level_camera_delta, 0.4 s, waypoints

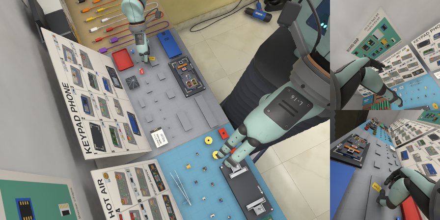R -77 783 508, 17 98 -1, -5 0 -100, 7, tips 14 25 90, 15 54 91, 6 36 62. L 118 336 83, 0 100 0, 71 0 70, 81, tips 13 10 103, 18 -89 104, 3 -90 105. Base. Camera 799, -1 94 34, 100 1 0

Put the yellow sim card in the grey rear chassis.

R505514501500502500501t500500500i500500500m500500500 L500500500 B500500500
